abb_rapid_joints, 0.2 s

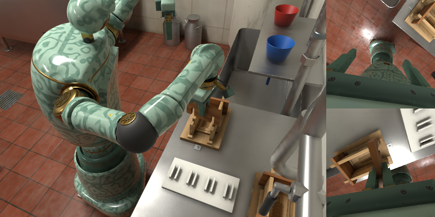R joints 130 41 -100 100 -108 115 -127, 507 -197 160, 1 0 -100, -55 -84 0, 10. L joints 146 30 -89 101 -96 131 -151, 397 111 299, 0 0 -100, 0 -100 0, 110. Torso joints 228. Base. Camera 419 -761 758, -6 69 -72, 100 2 -6
T_ROB_R: MoveAbsJ [130.2,41.2,-100.3,100.4,-107.6,115.1,-126.7], vmax, fine, tool0;
T_ROB_R: g_MoveTo 9.6;
T_ROB_L: MoveAbsJ [145.8,30.0,-89.0,100.5,-96.1,130.9,-151.5], vmax, fine, tool0;
T_ROB_L: g_MoveTo 110.0;
Set_torso [228.3];
Set_base [0.0,0.0,0.0];

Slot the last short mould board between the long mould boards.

T_ROB_R: MoveAbsJ [128.8,39.7,-100.9,99.5,-107.4,112.9,-134.0], vmax, fine, tool0;
T_ROB_R: g_MoveTo 0.0;
T_ROB_L: MoveAbsJ [145.8,30.0,-88.9,100.5,-96.0,130.9,-151.4], vmax, fine, tool0;
Set_base [-0.1,0.0,0.0];
